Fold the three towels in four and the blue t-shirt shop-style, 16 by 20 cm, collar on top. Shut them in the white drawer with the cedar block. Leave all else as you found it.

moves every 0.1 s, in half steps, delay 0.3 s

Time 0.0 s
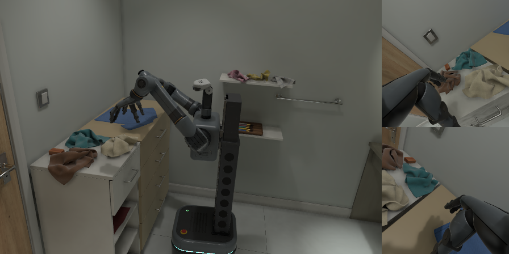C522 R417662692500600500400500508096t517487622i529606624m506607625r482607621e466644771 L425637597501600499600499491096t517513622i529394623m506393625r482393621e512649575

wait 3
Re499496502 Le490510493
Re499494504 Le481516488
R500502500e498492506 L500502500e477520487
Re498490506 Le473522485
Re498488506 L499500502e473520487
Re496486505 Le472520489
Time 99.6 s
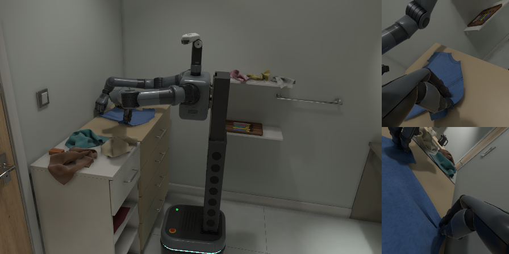C522 R349689755482598501474496404000t514538624i523546623m506551625r487548621e449639787 L403686715500600500469500405000t516462624i524447625m506448625r487453621e428616615

R502476501 L504460507
R502478501 L504464507500498500500
R502480499 L505468506
R502484499 L503476505
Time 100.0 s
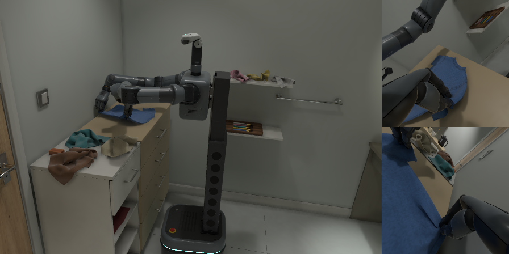C522 R349683756482598501474497403000t514538624i523546623m506551625r487548621e449637789 L403676718500600500470500404000t516462624i524447625m506448625r487453621e428611616

R502490501 L501484504
hold
L500498500
hold
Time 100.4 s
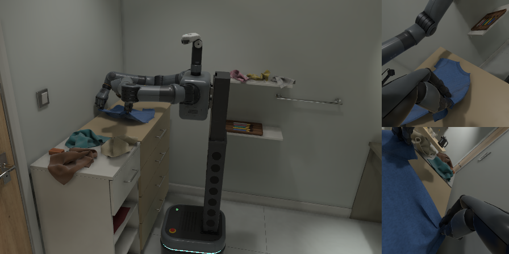C522 R350679756482598502475497403000t514538624i523546623m506551625r487548621e449636790 L404669719500600500471500404000t516462624i524447625m506448625r487453621e428608616

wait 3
R500500500
R501496502 L503496505e499492504
R503488505499498502500 L505488512501498498500e498488508
R505480510 L507478519
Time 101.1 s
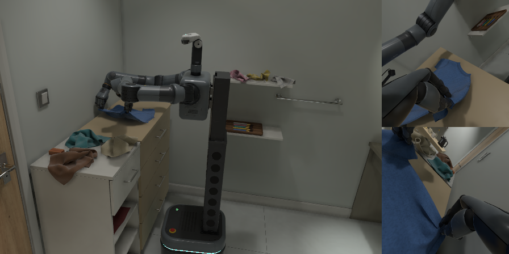C522 R350678756482598502475497403000t514538624i523546623m506551625r487548621e449636790 L404669719500600500471500404000t516462624i524447625m506448625r487453621e428608616

R506474514 L511468526502498501500
R505468518499500502500 L511462531
R507462519499500504500 L513458533502498499500
R509460519 L514456536502498499500
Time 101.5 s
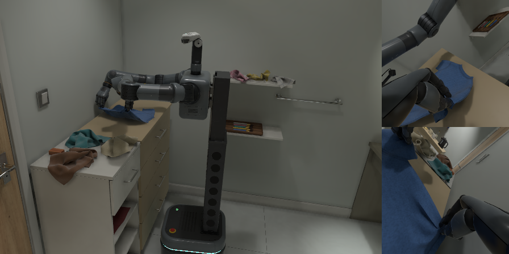C522 R350676757481598501475496403000t514538624i523546623m506551625r487548621e450634791 L405666721501600500472500404000t516462624i524447625m506448625r487453621e428606618

R507460519498498501500 L514456536
R507460519498498501500 L515458534502498499500e496478526
R507462519499498502500 L513456533504498499500e500474521
R507460519499500504500 L513454533
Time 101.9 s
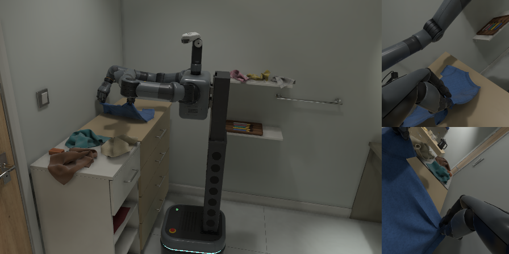C522 R351668761479598501476496403000t514538624i523546623m506551625r487548621e451632794 L407657729501600502473502404000t516462624i524447625m506448625r487453621e427603622

R507458519 L513454533502498499500
R507458519498498501500e505478510 L513454533
R507458519 L513456533502498501500
R507458519499498502500 L511454533504498501500
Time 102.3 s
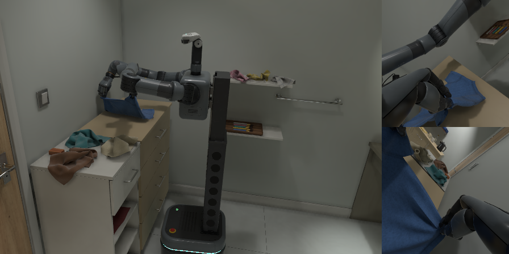C522 R353659766477597499477493403000t514538624i523546623m506551625r487548621e453629797 L411646737501600504474504403000t516462624i524447625m506448625r487453621e426598627

R507458519499500502500 L511452531504498499500
R505458516499500502500 L511454531
R505458516499500504500 L511454531502498499500
R507456517497500503500 L511454531504498499500
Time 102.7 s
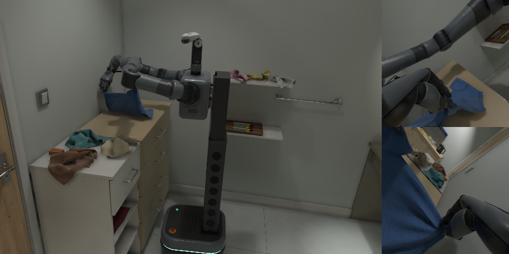C522 R354651770476597498478492403000t514538624i523546623m506551625r487548621e453625799 L413637744501600506476506403000t516462624i524447625m506448625r487453621e426594633

R507456517497498503500 L512452529504498499500e506478523
R507456517497500503500 L512452529504498499500e507474523
R506454514497500503500 L512452529504498499500
R508454515497500503500 L510452528504498499500
